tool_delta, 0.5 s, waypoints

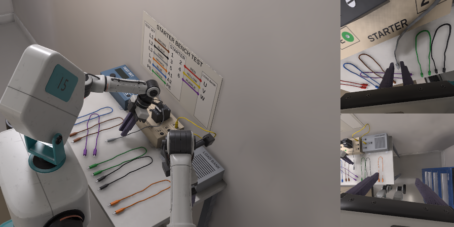R 115 904 669, 10 96 26, 39 20 -90, 128. L -93 1256 1202, -45 88 -17, 35 0 -94, 22. Base. Camera 1309, 7 68 73, 100 -10 0

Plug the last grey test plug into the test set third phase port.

R500500500 L469498542499480497500 B500500500
